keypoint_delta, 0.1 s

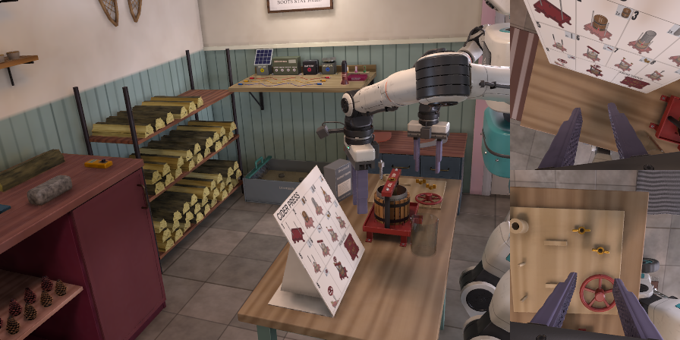R 540 690 1638, 1 100 0, 86 -1 -50, 57. L 209 558 1132, 0 100 0, -2 0 100, 41. Base. Camera 1445, -3 36 93, 100 9 0

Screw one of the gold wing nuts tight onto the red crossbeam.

R520525523500500502499500500 L500500500 B500500500
